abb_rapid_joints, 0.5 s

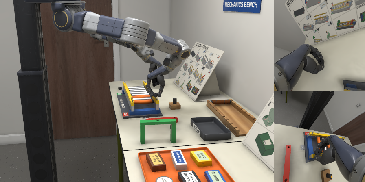R joints 33 80 -106 65 122 -87 -118, 445 -159 107, 0 0 -100, -82 57 0, 17, tips 14 29 125, 24 61 125, 6 60 125, -10 43 56, -22 42 51. L joints 58 66 -105 92 27 -65 77, 536 282 74, 0 0 -100, -91 -41 0, 18, tips 15 -28 124, 24 -61 125, 6 -60 125, -10 -42 56, -22 -42 51. Torso joints 657. Base. Camera 169 -1487 511, 14 95 -28, 99 -15 -2
T_ROB_R: MoveAbsJ [33.0,79.9,-106.0,65.0,121.6,-87.3,-117.9], vmax, fine, tool0;
T_ROB_R: g_MoveTo 16.8;
T_ROB_R: Set_thumb [14.3,28.8,124.6];
T_ROB_R: Set_index [23.9,61.4,125.5];
T_ROB_R: Set_middle [6.2,59.8,125.2];
T_ROB_R: Set_ring [-9.7,42.6,55.9];
T_ROB_R: Set_little [-22.0,41.7,51.1];
T_ROB_L: MoveAbsJ [57.9,66.0,-105.1,92.4,27.4,-64.7,77.4], vmax, fine, tool0;
T_ROB_L: g_MoveTo 17.6;
T_ROB_L: Set_thumb [15.2,-28.2,124.3];
T_ROB_L: Set_index [24.0,-61.5,125.4];
T_ROB_L: Set_middle [5.9,-60.1,124.9];
T_ROB_L: Set_ring [-10.0,-41.8,56.2];
T_ROB_L: Set_little [-21.8,-41.5,51.0];
Set_torso [657.3];
Set_base [0.0,0.0,0.0];

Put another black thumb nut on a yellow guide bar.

T_ROB_R: MoveAbsJ [30.8,79.6,-106.0,62.4,121.9,-87.0,-118.5], vmax, fine, tool0;
T_ROB_R: g_MoveTo 1.7;
T_ROB_R: Set_thumb [15.8,44.2,120.5];
T_ROB_R: Set_index [22.4,52.4,122.6];
T_ROB_R: Set_middle [5.6,53.5,122.8];
T_ROB_R: Set_ring [-9.8,42.8,55.8];
T_ROB_R: Set_little [-21.5,41.2,51.6];
T_ROB_L: MoveAbsJ [63.4,70.9,-110.4,104.6,31.1,-56.5,65.7], vmax, fine, tool0;
T_ROB_L: g_MoveTo 2.3;
T_ROB_L: Set_thumb [16.1,-41.5,120.7];
T_ROB_L: Set_index [22.4,-54.7,122.8];
T_ROB_L: Set_middle [5.6,-53.6,122.3];
T_ROB_L: Set_ring [-10.5,-42.9,56.0];
T_ROB_L: Set_little [-21.5,-41.5,50.8];
Set_torso [656.4];
Set_base [-0.1,0.1,0.0];
